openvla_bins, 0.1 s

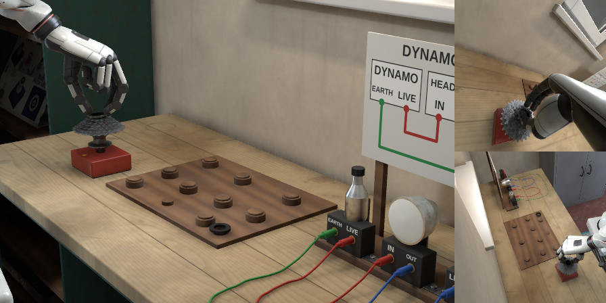R -291 -100 1698, 7 95 31, 100 -9 4, 24, tips 22 44 176, 33 89 177, 9 91 177, -15 61 80, -31 59 72. Camera 581, -1 -95 -31

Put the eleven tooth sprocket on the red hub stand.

128 128 128 128 126 132 19 128 128 128 128 128 128 128 128 128 128 128 128 128 128 128
